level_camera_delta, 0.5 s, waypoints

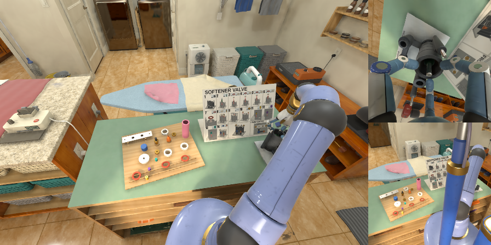R 482 619 527, 1 100 1, -9 -1 100, 46, tips 0 -32 133, 26 16 133, -26 15 133. Base. Camera 750, 0 72 69, 100 0 0

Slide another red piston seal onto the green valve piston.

R498476500500500500508t500496501i505503503m497502501
